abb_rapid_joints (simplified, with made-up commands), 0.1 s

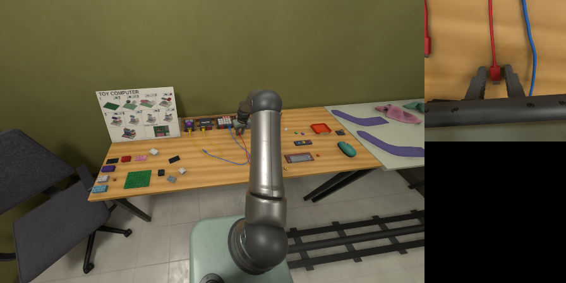R joints 12 56 2 76 -2 47 -20, 659 -117 12, 1 0 -100, -19 98 0, 28. Torso joints 502. Base. Head -6 50. Camera 9 142 729, 64 -7 -77, -11 -99 0
MoveAbsJ [11.9,56.4,2.0,76.2,-2.4,47.1,-19.9], v10, fine, tool0;
g_MoveTo 27.6;
Set_torso [502.1];
Set_base [0.0,0.0,0.0];
Set_head [-6.0,50.1];

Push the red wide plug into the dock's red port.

MoveAbsJ [12.1,56.4,2.2,76.1,-2.3,47.1,-20.1], v10, fine, tool0;
Set_base [0.0,0.1,0.0];
